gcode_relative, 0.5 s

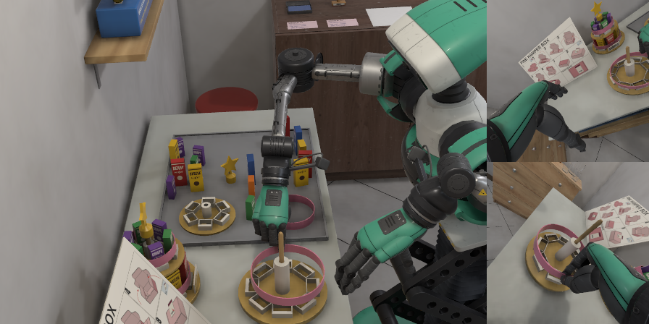R 461 83 70, 1 9 -100, 32 94 9, 0, tips 15 39 124, 17 49 125, 6 45 63, -10 43 56, -22 42 51. L 351 382 260, 0 0 -100, -100 0 0, 96, tips 15 12 123, 21 -106 124, 4 -106 125, -13 -107 122, -28 -104 102. Base. Camera 632 1090 1009, -8 -82 -57, -99 14 -6

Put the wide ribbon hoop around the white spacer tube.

T1 G91 G1 X6.1 Y-1.0 Z-2.4 A0.5 B0.1 C0.0 S0.0
T1 M100 (index) -0.1 1.1 1.0
